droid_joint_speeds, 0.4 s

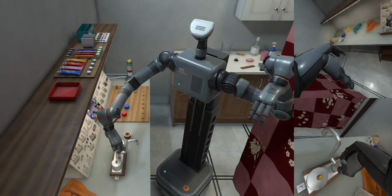R joints 39 38 -35 82 79 -69 -49, 614 -140 126, 0 0 -100, 22 98 0, 25, tips 16 25 123, 25 66 124, 6 67 125, -13 40 63. L joints -24 67 89 135 107 -114 23, 266 441 545, 0 0 -100, -100 0 0, 96, tips 17 13 122, 29 -106 123, 6 -107 125, -18 -107 121. Torso joints 776. Base. Camera 1124 594 1158, -58 -56 -60, -69 72 0

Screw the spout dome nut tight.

[-0.51, -0.13, -0.01, 0.63, -1.81, 0.26, 2.58, 0.91, 0.003, 0.012, -0.005, -0.003, -0.007, -0.002, 0.000, -0.009, -0.004, 0.000, 0.000, -0.007, 0.00, 0.00, 0.00, 0.00, 0.00, 0.00, 0.00, 0.00, 0.000, 0.000, 0.000, 0.000, 0.000, 0.000, 0.000, 0.000, 0.000, 0.000, 0.000, 0.000, -0.002, 0.000, 0.000, 0.000]
